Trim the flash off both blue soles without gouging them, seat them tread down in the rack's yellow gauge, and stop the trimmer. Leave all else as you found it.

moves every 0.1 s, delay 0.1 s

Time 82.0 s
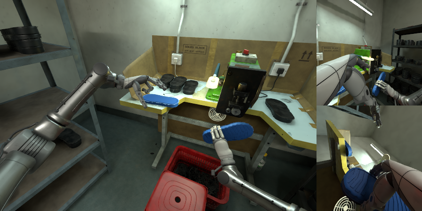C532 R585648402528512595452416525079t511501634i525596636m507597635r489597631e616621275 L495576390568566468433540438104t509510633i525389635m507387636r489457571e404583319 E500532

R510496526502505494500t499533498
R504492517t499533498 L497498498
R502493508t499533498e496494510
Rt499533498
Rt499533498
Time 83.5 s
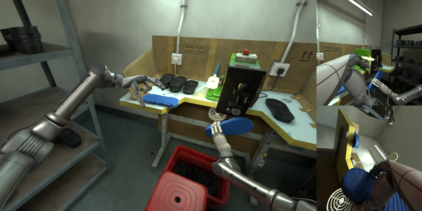C532 R590648414537505593445421526079t511501634i525596635m507597635r489597631e608621285 L493576390568565468433540438104t509510633i525389635m507387636r489457571e403583318 E500532

Rt499533498
Rt499533498
Rt499533498
Rt499533498
Rt499533498
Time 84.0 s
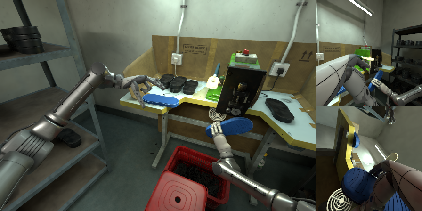C532 R590648414537505593445421526079t511501634i525596635m507597635r489597631e608621285 L493576390568565468433540438104t509510633i525389635m507387636r489457571e403583318 E500532

Rt499533498
Rt499533498
Rt499533498
Rt499533498
Rt499533498
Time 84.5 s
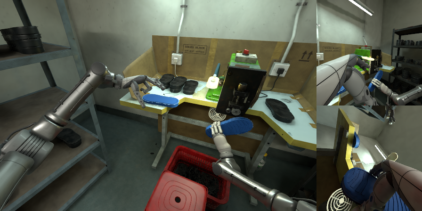C532 R590648414537505593445421526079t511501634i525596635m507597635r489597631e608621285 L493576390568565468433540438104t509510633i525389635m507387636r489457571e403583318 E500532

Rt499533498
Rt499533498
Rt499533498r501494501
Rt499533498
Rt499533498
